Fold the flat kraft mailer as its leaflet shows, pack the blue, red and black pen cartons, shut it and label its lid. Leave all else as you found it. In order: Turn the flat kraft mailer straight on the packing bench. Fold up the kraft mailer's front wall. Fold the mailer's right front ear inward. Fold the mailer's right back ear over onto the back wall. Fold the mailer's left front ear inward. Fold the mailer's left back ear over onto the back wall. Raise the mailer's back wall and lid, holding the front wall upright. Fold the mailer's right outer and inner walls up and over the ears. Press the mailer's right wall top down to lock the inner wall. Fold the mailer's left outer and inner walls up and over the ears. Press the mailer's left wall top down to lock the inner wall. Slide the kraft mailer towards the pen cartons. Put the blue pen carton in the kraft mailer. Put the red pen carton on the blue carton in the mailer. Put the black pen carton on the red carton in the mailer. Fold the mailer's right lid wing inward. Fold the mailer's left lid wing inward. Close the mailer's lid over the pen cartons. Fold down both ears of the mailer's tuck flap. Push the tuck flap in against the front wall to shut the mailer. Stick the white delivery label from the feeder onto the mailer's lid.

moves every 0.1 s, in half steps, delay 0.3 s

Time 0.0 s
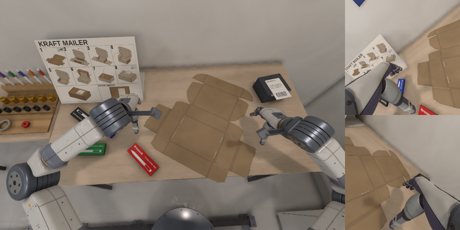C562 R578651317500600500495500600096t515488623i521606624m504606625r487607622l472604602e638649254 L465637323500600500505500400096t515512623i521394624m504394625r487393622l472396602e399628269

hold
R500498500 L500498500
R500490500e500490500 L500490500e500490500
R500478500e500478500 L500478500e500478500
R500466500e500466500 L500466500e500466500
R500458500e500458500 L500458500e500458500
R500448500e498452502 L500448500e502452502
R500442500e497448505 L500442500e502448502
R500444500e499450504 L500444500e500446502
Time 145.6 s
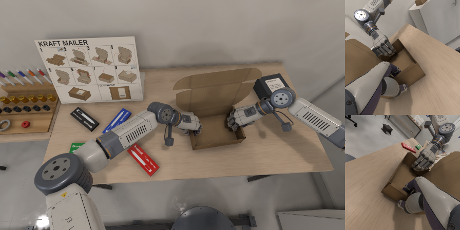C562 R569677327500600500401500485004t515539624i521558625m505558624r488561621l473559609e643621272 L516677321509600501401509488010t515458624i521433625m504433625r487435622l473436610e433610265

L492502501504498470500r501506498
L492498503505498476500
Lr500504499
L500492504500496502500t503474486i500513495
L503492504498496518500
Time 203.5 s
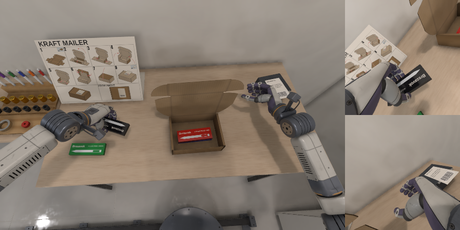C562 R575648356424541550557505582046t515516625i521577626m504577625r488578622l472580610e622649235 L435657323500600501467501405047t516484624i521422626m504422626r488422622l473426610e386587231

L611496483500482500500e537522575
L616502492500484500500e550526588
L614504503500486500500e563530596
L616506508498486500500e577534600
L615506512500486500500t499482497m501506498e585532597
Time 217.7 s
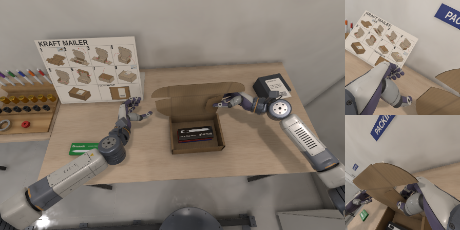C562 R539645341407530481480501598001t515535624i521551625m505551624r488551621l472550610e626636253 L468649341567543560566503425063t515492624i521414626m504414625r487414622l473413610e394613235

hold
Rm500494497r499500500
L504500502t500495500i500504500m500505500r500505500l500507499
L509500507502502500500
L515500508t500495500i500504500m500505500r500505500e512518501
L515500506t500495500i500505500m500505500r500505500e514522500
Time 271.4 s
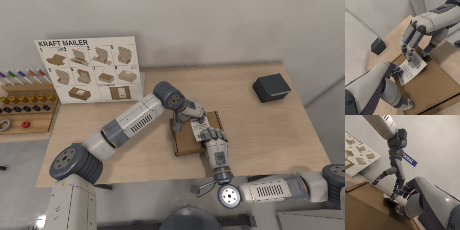C562 R530659311488559580491419558027t515523624i521565625m504565625r487564621l473568609e619633264 L515663329491600501402491483080t515501624i521405625m504407625r488405621l473406607e434618274

Rt499502500
R502500496t500503500
R503500494 Lm499493501
R503500494t500503500 Li499501500
R502502496t500503500
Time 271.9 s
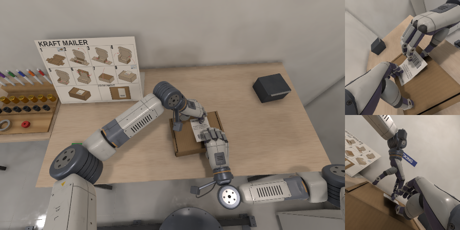C562 R529659311488559580491419558027t515523624i521566625m504565625r488566622l473568609e619633263 L515663329491600501402491483081t515501624i521405625m504406625r488405621l473405607e434618274

R502502498 Li500501500
hold
hold
R500502502
hold
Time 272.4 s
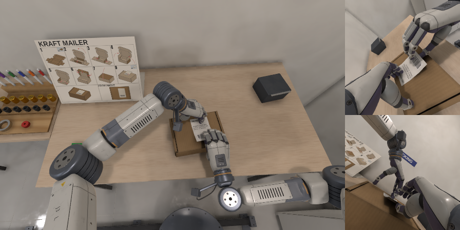C562 R530659309488559580491419558023t515527624i521566625m504565625r488566622l473568609e619633263 L515663329491600501402491483081t515501624i521406625m504405625r488405621l473405607e434618274

hold
R502500498
R503500494
R504502486
R504502480
R505502472
R506502464
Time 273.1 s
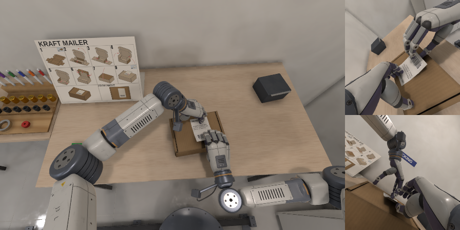C562 R530659308488559580491419558023t515528624i521566625m504565625r488566622l473568609e620634263 L515663329491600501402491483080t515501624i521406625m504405625r488405621l473405607e434618274

R509508457500498500500e508506487
R510516453500494500500
R509534459
R508552469
R504562486
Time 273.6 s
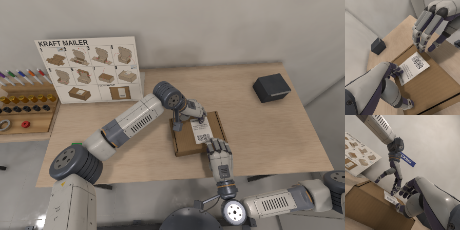C562 R532660299488559580491419558023t515528624i521566625m504565625r488566622l473568609e621635260 L515663329491600501402491483081t515501624i521406625m504405625r488405621l473405607e434618274

R500556502
R498540514e490506503 L501510492m499494501
R498520516 L502510484
R498506514 L504510470m499494501
R499502506 L507510461
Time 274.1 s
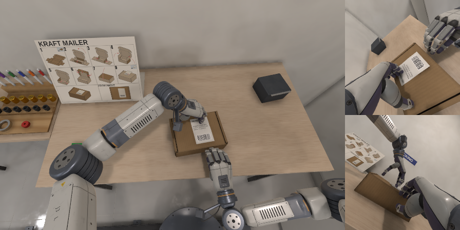C562 R532672294486559580490419558023t515528624i521566625m504565625r488566622l473568609e621639255 L515663329491600501402491483081t515501624i521406625m504405625r488405621l473405607e434618274

L508510453
L506510450
L506510448m502500501
L506510448m503501501
Rm500501501 L506512452i501500500m503502501
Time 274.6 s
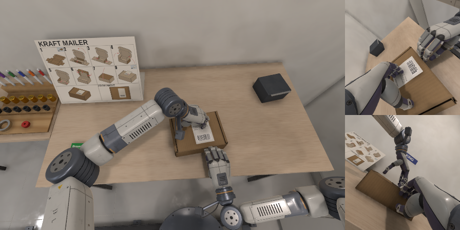C562 R532673296486559580490419558022t515528624i521565625m504565625r488566622l473568609e620639256 L516663321491600501402491482083t515501624i521406625m501400626r488405621l473405607e432619272

L505512458m503503501e493500495
Rm500502501 L504510470m504504501
L500510480m504505501
Lm504506500
Lm503506500
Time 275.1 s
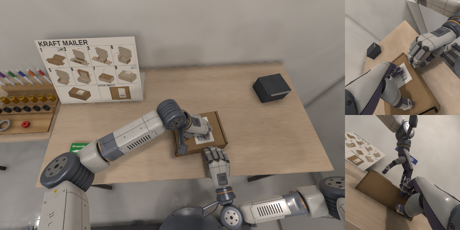C562 R532673296486559580490419558022t515528624i521565625m504565625r488566622l473568609e620639256 L518663311491600501402491482083t515501624i521406625m502400626r488405621l473405607e428620269

L496508496m502506500
Lm501507500
Rm499503500
R508492497t500488500i500513500m499517500r500511500l500512500 L496496498m500506500
R523478491t500481500i500520500m499527499r500518500l500519500 L496476500
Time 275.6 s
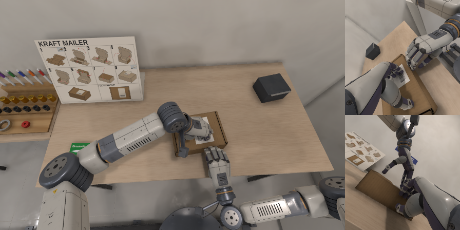C562 R532673296486559580490419558023t515528624i521565625m504565625r488566622l473568609e620639256 L519663309491600501402491483081t515501624i521406625m506404625r488405621l473405607e428620269

R545462495t500482500m500525499 L482458496m499501500
R565452510i500510500m501509500r500511499 L457452487m498497500
R579446528m501498501l500503500e577432493 L430458478m498496500
R582444536t500499500m500495501e582420490 L412464476
R582450542500496500500e581414481 L404470475m500498500
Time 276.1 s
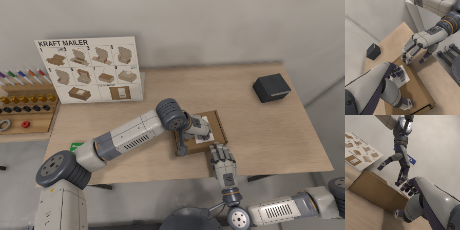C562 R538668296486559580490419558062t515510624i521584625m503591624r488583622l473587609e624636255 L516658309490599500402490483078t515501624i521406625m505410625r488405621l473405607e427618269

R583460548500490500500m500498500e580408469 L403472472
R586468555500486500500l499501499e577404461 L403474470
R587474561500484502500 L403472470
R582478560500482500500 L409474473
R576480557500482500500 L414476476
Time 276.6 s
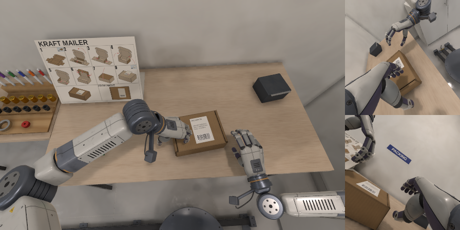C562 R558656305483559579487419558063t515508624i521586625m504586625r487586621l473589609e644617251 L495650302490599500402490483080t515501624i521406625m504406625r488405621l473405607e410612259

R558486541500488500500l500503499 L438482483
R532494522l500503499 L467490492
R509498507500498500500
Rl499503499
hold
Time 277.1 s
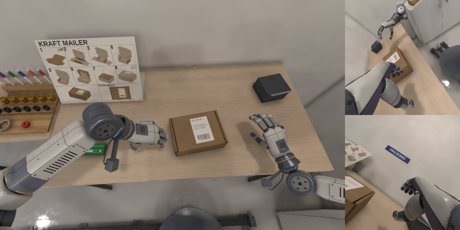C562 R574652317473559576480419556062t515508624i521586625m504585625r487586621l473586610e657599240 L476644297490599500402490483080t515501624i521406625m504406625r488405621l473405607e395605244

hold
hold
R498500498
R496500498
hold
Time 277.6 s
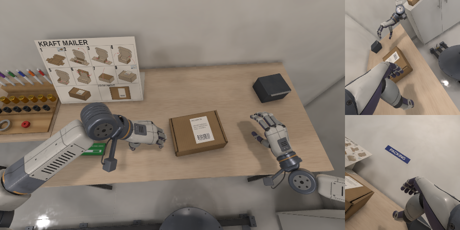C562 R576651318473559576480419556062t515508624i521586625m504585625r487586621l473587610e657598239 L475644296489599500402490483080t515501624i521406625m504406625r488405621l473405607e395604243

hold
hold
hold
hold
hold
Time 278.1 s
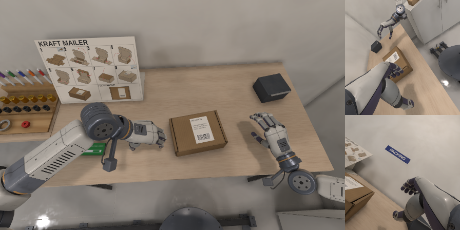C562 R575651318473559576480419556062t515508624i521586625m504585625r487586621l473587610e657598239 L475644296489599500402490483080t515501624i521406625m504406625r488405621l473405607e395604243

hold
hold
hold
hold
hold
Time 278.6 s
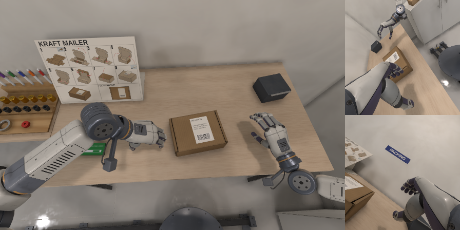C562 R575651318473559576480419556062t515508624i521586625m504585625r487586621l473587610e657598239 L475644296489599500402490483080t515501624i521406625m504406625r488405621l473405607e395604243

done
